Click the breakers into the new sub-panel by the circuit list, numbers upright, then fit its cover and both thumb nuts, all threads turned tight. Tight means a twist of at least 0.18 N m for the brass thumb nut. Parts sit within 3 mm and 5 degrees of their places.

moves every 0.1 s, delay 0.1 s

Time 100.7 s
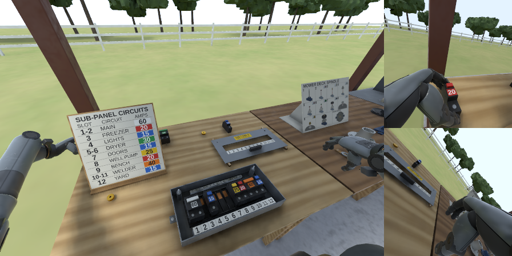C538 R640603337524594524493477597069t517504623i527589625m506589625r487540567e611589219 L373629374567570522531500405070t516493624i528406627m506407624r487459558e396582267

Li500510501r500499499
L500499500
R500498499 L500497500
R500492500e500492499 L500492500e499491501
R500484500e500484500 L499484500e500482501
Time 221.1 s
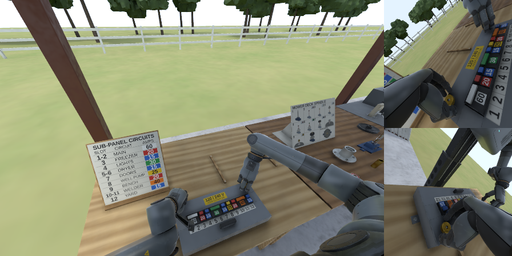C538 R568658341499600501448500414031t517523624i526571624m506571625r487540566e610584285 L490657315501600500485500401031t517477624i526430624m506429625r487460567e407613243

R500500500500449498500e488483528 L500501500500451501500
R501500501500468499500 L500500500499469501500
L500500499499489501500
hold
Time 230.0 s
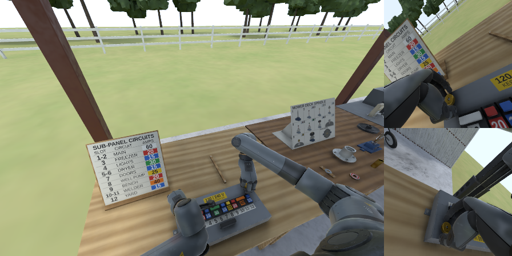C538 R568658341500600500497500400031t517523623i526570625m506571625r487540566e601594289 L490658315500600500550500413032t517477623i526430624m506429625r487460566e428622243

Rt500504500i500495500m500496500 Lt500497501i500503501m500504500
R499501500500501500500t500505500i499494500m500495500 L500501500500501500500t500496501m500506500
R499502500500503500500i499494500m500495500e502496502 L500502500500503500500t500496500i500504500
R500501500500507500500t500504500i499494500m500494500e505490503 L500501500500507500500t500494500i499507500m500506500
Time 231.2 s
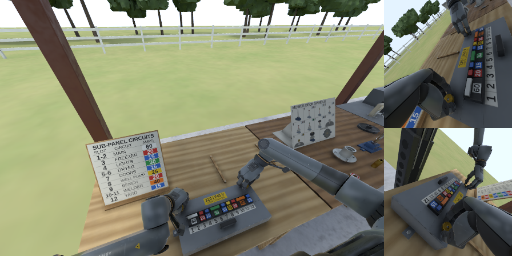C538 R568659341500600500403500477017t516529623i525563625m506563624r487540563e616584270 L490659315500600500439500421017t517470623i525437625m506436625r487460563e397600250

R500499500501552500500 L499499499499539500500
R501499500501549500500r500500497 L499499499499537500500r500500497
R501500500501546500500 L499499499499535500500
R501500500501543500500e503500469 L499500500499533500500
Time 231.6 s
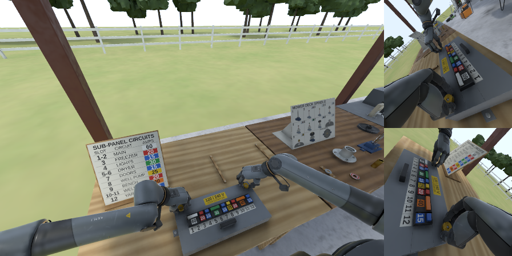C538 R568659341501600499413501548017t516529623i525563625m506563624r487540560e621580255 L489659314500600500406500466017t517470623i525437625m506436625r487459560e394580264

R500499499501541501500t503518495r500501498e494520464 L499500500500532500500r500499498
R500499500501542501500 L499500500500531500500
R500499500501545500500 L499500500499530501500
R500499500500548499500r500501499 L499500500499530501500r500499499
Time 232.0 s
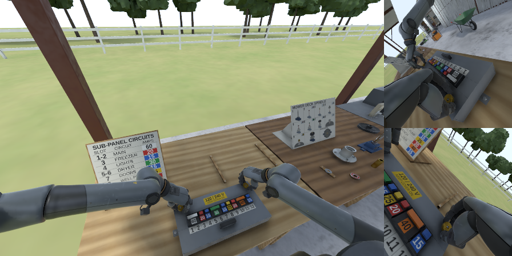C538 R567659341499600500458500591017t517530623i525563625m506563624r487541558e614594239 L488659315500600501401500511017t517470623i525437624m506436624r487459558e399570275

R499499500500551499500 L500500501499532500500
R500499500500554499500 L500500501500536500500
R500499500500555500500 L500500501500540501500
R500499500500555500500 L500500501500546501500
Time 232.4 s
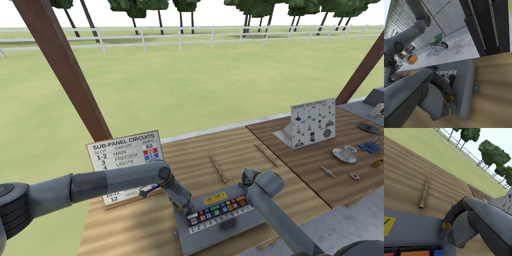C538 R567659341499600500535500594017t517529623i525563625m506563624r487542557e589617233 L489659315501600500420500560017t517470623i525437624m506436624r487458557e409575281

R500499500500548499500 L500500501500550501500e543501521
R499499500500527499500 L501500501500552501500
R499499500500508499500 L501500500501552501500
L501500500501552501500e540495513
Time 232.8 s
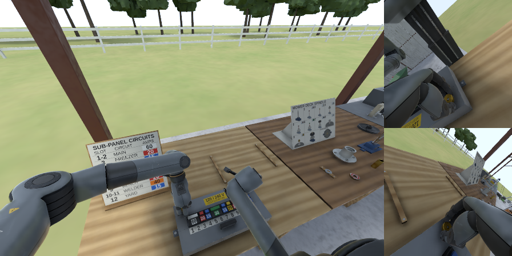C538 R567659341500600500572500569017t517529623i525563625m506563624r487542557e575624237 L488659315501600500483501598017t517470623i525437624m506437624r487458557e427576288

L502500500501546501500
L501500500500527501500
hold
hold
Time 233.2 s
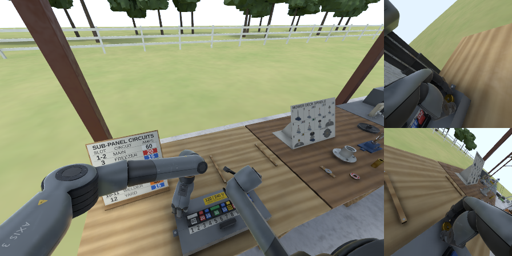C538 R567658341500600500572500569017t517529623i525563625m506563624r487542557e575624238 L488659315501600499525501597017t518471623i525437624m506437624r487458557e435574290

R500498499500499500500t502516495i499490497m500492497r500501499 L501499499t500483495i499508498m500508497
R500497499500498500500t501508498i500495499m500496499 L501499499501498500500t500492498i500504499m500503499
R500498500500494500500t500499500i500501500m500501500r500499500 L501499499501494500500t500501500i500499500m500499500
R500498499500487500500t500499500r500499501 L501499499501487500500
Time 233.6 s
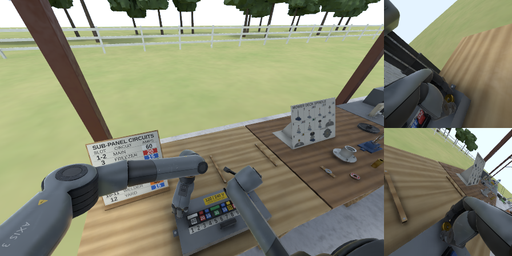C538 R567658341500600500569500573019t517528624i525564625m506563625r486543556e576624237 L489659315500600499521500598019t517472623i525437625m506436624r487458557e435574290

R500498499500472500500t500499500i500502500m500502500 L500499499500471500500t500502500i500498500m500499500e482501496
R501499499500458500500t500498500i500502500m500502500 L500499499500455500500t500501500i500498500m500498500
R501500499500451500500t500496500i500504500m500504500 L499499499500448500500t500503500i500496500m500496500
R500500499500449500500t500495500i501505500m500505500r500499504e559457498 L499500499500447500500t500504500i501495500m500495500r500501504e456501483
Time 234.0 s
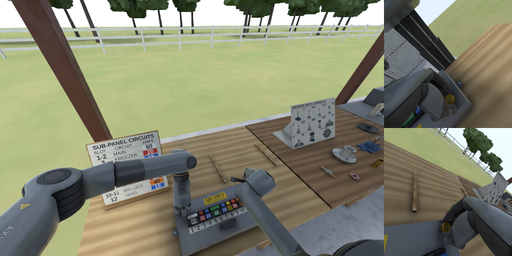C538 R567658341501600500530500595023t517526624i525566625m506566625r487542557e586619233 L489659315500600500474500596023t517474623i525434625m506434624r487458557e427575289

R500500499500449501500t500497500r500498506 L499500500500447500500t500504500r500502506
R501500499500451501500r500498506 L499500500500449499500t500501500m500497500r500502507e457494479
R502500499500456501500r500499505 L500500499500455499500r500501505
R502499500500461501500r500500504 L500500499500461499500r500500504
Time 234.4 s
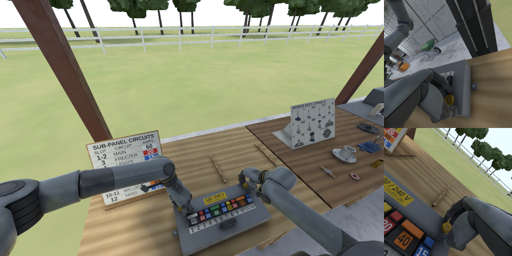C538 R567658341501600500458500591031t517523624i526571625m506570625r487540563e611598237 L488658315500600500414500552031t517477623i526430625m506430624r487460564e409574281

R501500500500465501500e524451537 L500500499500466499500
R501500501500467500500 L499500499501470500500
R501499501500467500500e504481531 L499499499501473500500
R502499501499467500500 L500499499500474499500
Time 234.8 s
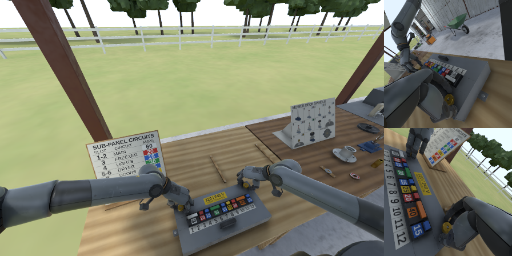C538 R568658341501600501415500552031t517522624i526571625m506570625r487540567e622576255 L488658315499600500400499500031t517477623i526430625m506429624r487460566e398569274

R501499500499466501500 L501500499500473499500
R500499500500464501500 L501501498500472499500
R500499500500460500500 L501500499500470500500
R500500500500456499500 L501500500500467500500
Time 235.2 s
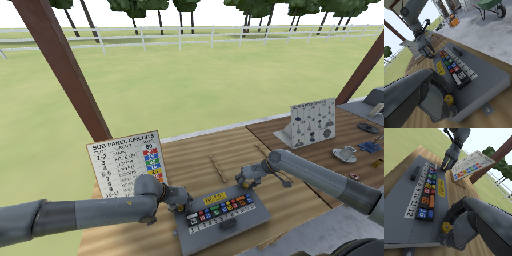C538 R568658341500600501400500500031t517522624i526571625m506570625r487540567e619580265 L489658314500600499408500460031t517477623i526430625m506429624r487460566e393579265

R500500501499452499500 L500500501501465500500
R501500501499449500500 L500500501501463500500
R501500501499448500500 L500500501501460500500
R501500501500448499500 L500500501500457500500
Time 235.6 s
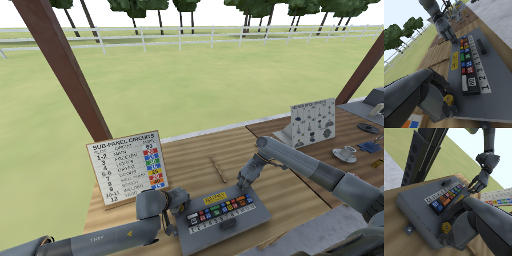C538 R568658341499600500426499433031t517522624i526571625m506570625r487540567e611585281 L490658314501600500443500418031t517477623i526430625m506429624r487460566e396598252

R500500501500449499500 L500500501500453500500e533541484
R500500500500452499500e485494528 L500500501500449501500
R500500501500469498500 L501500501500447501500
L501500501500450501500
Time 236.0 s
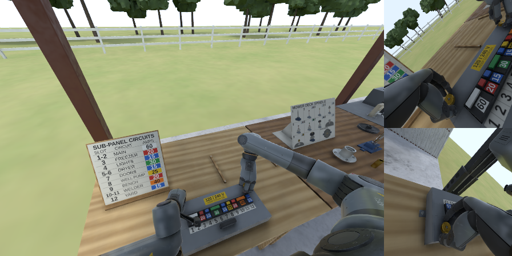C538 R568658341500600500482500402031t517522624i526571625m506570625r487540567e606584292 L490658315501600500513499401031t517477623i526430625m506429624r487460566e413615246

L501500500500469501500
R501500499500500500500 L501500499500488501500
L499501499
hold
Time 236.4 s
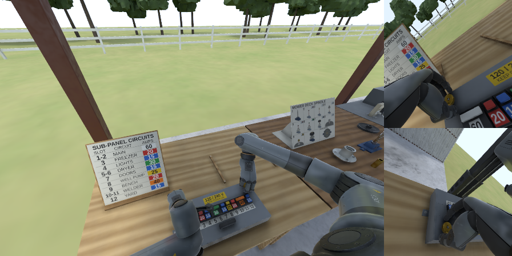C538 R568658341500600500483500401031t517522624i526571625m506570625r487540567e605584292 L490658315501600500540500409031t517477623i526430625m506429624r487460566e422619245

hold
hold
hold
R501500500
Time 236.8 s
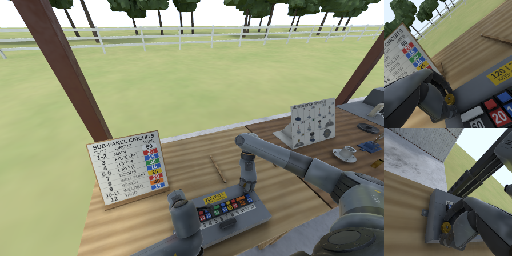C538 R568658341500600500483500401031t517522624i526571625m506570625r487540567e605584292 L490658315500600500540500408031t517477623i526430625m506429624r487460566e422619245

hold
hold
hold
hold
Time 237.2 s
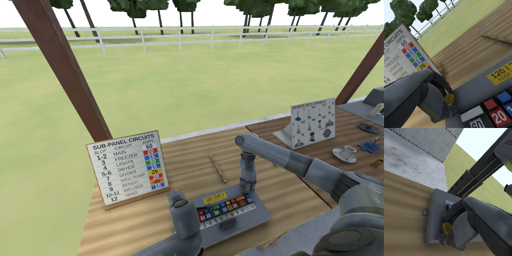C538 R568658341500600500483500401031t517522624i526571625m506570625r487540567e605584292 L490658315500600500540500408031t517477623i526430625m506429624r487460566e422619245

R501501500500501500500t500505500i499493500m500494500 L500501500500501500500t500495500i500505500m500505500
R500502500500503500500 L500501500500503500500e495497503
R499501499500506500500t500505500i499493500m500494500 L500501500500507500500i499505500m500505500
R500500500500512500500t500504500i499493499m500499499 L500500500500513500500t499496500i499506500m500505500
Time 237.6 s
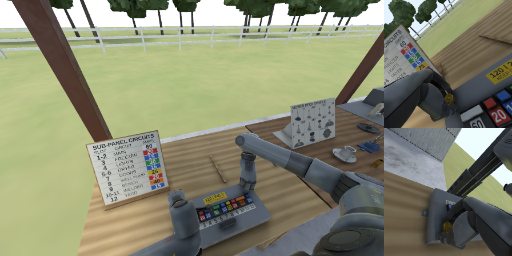C538 R568659341500600500480500402022t517527624i525565625m506566625r487540567e605584292 L490658315500600500537500407023t517473623i525434625m506433625r487460566e421619246

R500500500500529500500t500504500i500498499e510494490 L500500499500529500500i500501500m500502500
R500500500500544500500t500503499i500496499m500496499 L500500499500544500500t500496500m500499500
R499500500500551501500t501510497i499493498m500491498r500500498 L500500498500551500500t501495498i500505498m500503498e453465508
R499500500501553501500t502515495i499489497m500489496r500500497 L500500498500552500500t501488496i499509497m500508497r500500497
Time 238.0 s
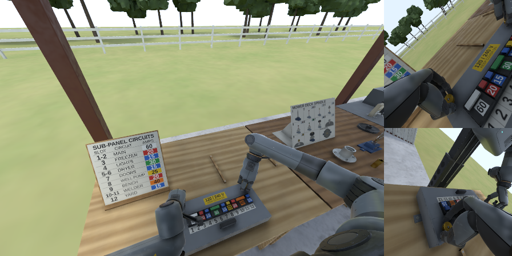C537 R568659341500600500429500430019t517528623i525563625m506565625r487540566e611582284 L490658315500600500479500402020t517470624i525435625m506434625r487460566e404608248

R500500500501552500500t502518494i499489496m500489495 L499500499500548500500t502483494i499513496m500512496
R501499501500551500500m500490496r500500497 L500500499499544499500i499512497m500511496r500500497e476455523
R501499501500548501500r500500497 L500500499499540499500i499511497r500500497
R501499501501543501500 L500500499499537500500r500500497
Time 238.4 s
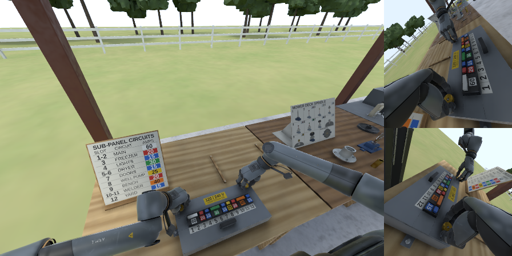C538 R568659341500600499400500498017t517529623i525562625m506564625r487540562e620574270 L489659314500600500423500436017t517470623i525437625m506435624r487460563e394590257

R501499501501535500500i499489497r500500497e510475484 L500500499499535500500r500500497
R501499501501529500500 L500500500499533500500r500500497
R501499501501526499500 L499500500500531500500
R501500501501524499500r500501498 L499500500500531500500i499509497r500499497
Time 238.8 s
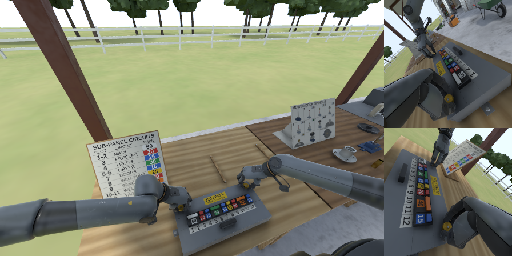C538 R568659341500600499408500540017t517530623i525563625m506564625r487540560e623566265 L489659315500600500403500476017t517470623i525437625m506436624r487460559e394574269

R502500501501522500500 L499500500499529500500
R501500501500522500500e502497491 L499500500499528501500
R500500500500522500500i499488496r500501499 L500500500499529500500i499510497r500499499
R500500500501523499500 L500500500500531500500
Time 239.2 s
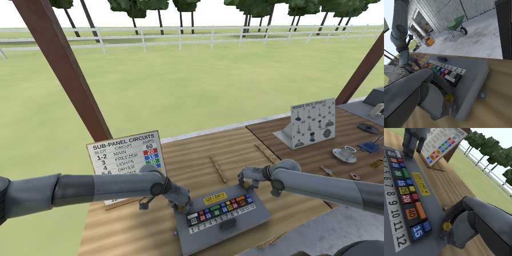C538 R568659341499600499429500571017t517529623i525562625m506563625r487541558e624563260 L489659315500600500403500524017t517470623i525437625m506436624r487458557e403568278

R501499500501525499500t501512497i499492498m500494498r500501499 L500500500500536500500
R502499501500529500500r500501499 L500501500500542501500
R502500501500533500500t501513496i499492497m500493497 L500501501500548501500e539507520
R501500501500536499500 L500500501500552501500
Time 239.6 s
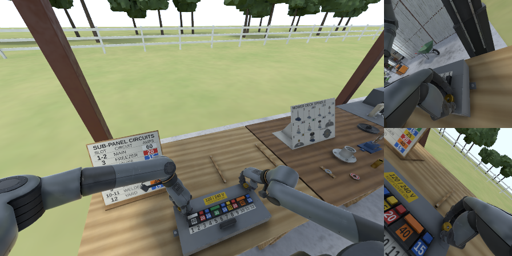C538 R567659341499600499459500591018t517529623i525563625m506563625r486543557e621581247 L489659315501600500427500569017t518470623i525437624m506436624r487458557e410572282

R501500500500542499500t501512497 L501500501500554501500
R501499500500548499500t501514496i499491497m500493497 L501500500500554501500e546499515
R501499500500551499500t501516495i499490497m500492497 L501500500501554501500
R501499500500547499500t501518495i499489497 L501500500501550501500
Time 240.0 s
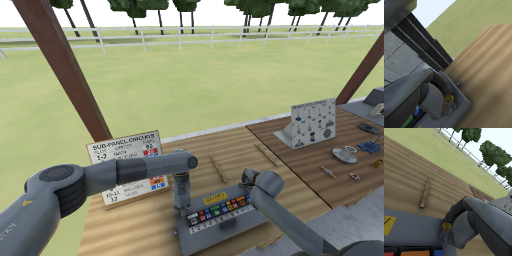C538 R567659341499600500533501594017t517529623i525562625m506563624r486543556e599611236 L489659315501600500508500600017t518470623i525437624m506436624r487458557e433572290

R501499499500529499500 L501500500500531501500
R501499499 L501500499500512501500
R501499499500502499500t501515496i499491497m500493497 L501500499e503497501
Rt501517495i499490497m500492497
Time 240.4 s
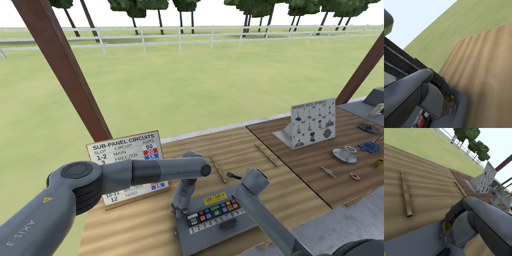C538 R567659341500600500556500583017t517529623i525562625m506563625r486543556e591617238 L489659315500600499536501593017t518470623i525437624m506437624r487458557e438572291

R501499499500499500500t501518494 Lt500482494m500508497r500499500
hold
Ri499489496m500491496
Rt501514496i499492497m500493497 Lt500487496i500507498m500506498
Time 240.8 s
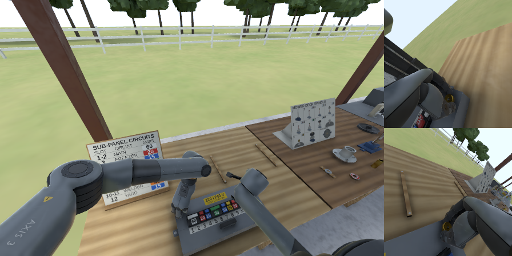C538 R567659341500600500557500582017t517529623i525562625m506563625r486543556e591617238 L489659316500600500536500593017t517470623i525437624m506437624r486457556e438572291

R502498499500498500500t500505499i500497499m500498499 L501499499500499500500t500495499i500502499m500502499
R502498499500497500500t500499500i500501500m500501500 L501499499500498500500t500501500i500499500m500499500
R501498499500493500500t500499500i500501500m500501500 L501499499501494500500t500501500i500499500m500499500
R501498499500486500500t500498500i500502500m500502500 L500499499501487500500t500502500i500498500m500498500
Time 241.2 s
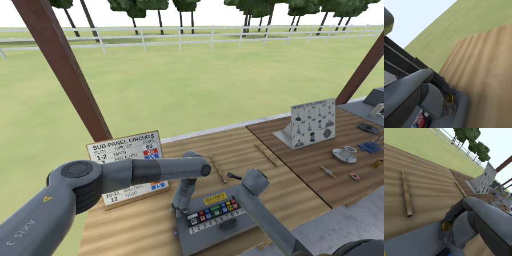C538 R567659341500600500553500585021t517527623i525564625m506564625r486543556e592616237 L489659316500600500531500595021t517472623i525435625m506435624r486457557e437572291

R501499499500470500500t500498500i500502500m500503500e531476493 L500499499500472500500t500502500i500498500m500498500
R501500499500455500500t500495500i501507500m500506500r500499502 L500500499500457500500t500504500i501494500m500496500r500501501e472503494
R500500499500449500500t500494500r500499505 L499500500500450499500t500505500i500495500m500496500r500501505
R499499499500450500500t500497500r500498506e549439517 L499500499500448499500t500504500e458500487
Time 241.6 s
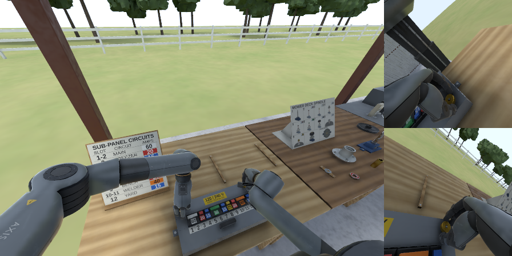C538 R568659341501600500498500600030t517523623i526570625m506569625r487542559e608601237 L489659315500600501476499597029t517476623i526430625m506431624r487458558e426573289

R499498500501456501500t500501500i500501500r500498506 L498500499499447499500t500501500m500498500r500501505
R500499500500464501500t500501500r500499505 L499500499499449499500r500501505e457496481
R500500499500470501500t500501500r500500504 L499500500500453499500r500501504
R499500499500475501500 L500500499500458499500r500501503
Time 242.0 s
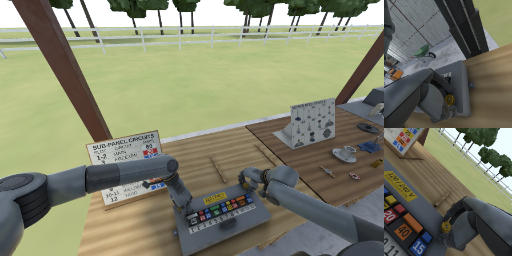C538 R568659341500600500445500584032t517523623i526571625m506571625r487540565e623576249 L489659315500600500416500555031t517477623i526429625m506429624r487459565e409571282

R500499500500477501500 L500500498500464499500r500501502e476487487
R500499500500478500500 L500499499500470500500
R502500501500479499500e496463535 L500499500501474500500
R503500501500479500500 L500501499501475500500
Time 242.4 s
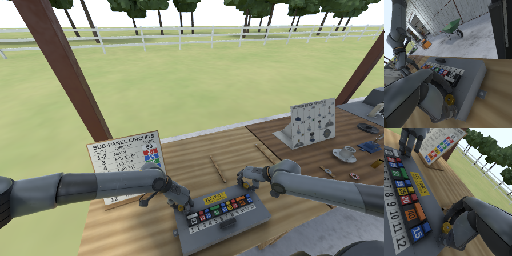C538 R568659341501600501421500561031t517523623i526571625m506571625r487541566e623557266 L489659315500600500400500510031t517477623i526429625m506429624r487460567e401565278

R500499500499478500500 L500500499500476499500
R499499498499477500500 L501499498500478499500
R499499499500474501500 L502499498500478500500
R499500499500470501500 L501500499500477500500
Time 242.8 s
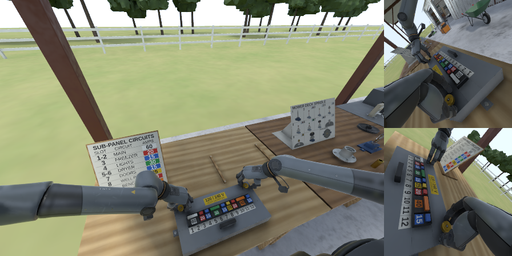C538 R568659341500600500405500530031t517523623i526571625m506571625r487541566e622564267 L489659315500600500403500476031t517477623i526429625m506429624r487460567e396567274

R500500500500463500500 L500501500500474500500
R500500501500456499500 L499500501500472500500
R500500501500450499500 L500500501501470499500
R500500501500447499500 L500500501501469499500
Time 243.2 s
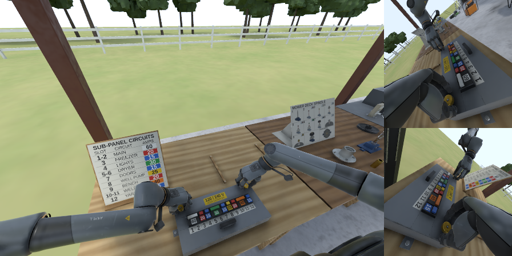C538 R568659341500600501405500468031t517523623i526571625m506571625r487541567e617576276 L489659314500600499421500439031t517477623i526429625m506429624r487460567e393585261

R501500501500446499500 L501500500501466500500
R501500501500446499500 L501500501500462500500
R501500501500446499500 L501500501500457500500e525540485
R500500501500447498500e482503525 L501500501500453501500
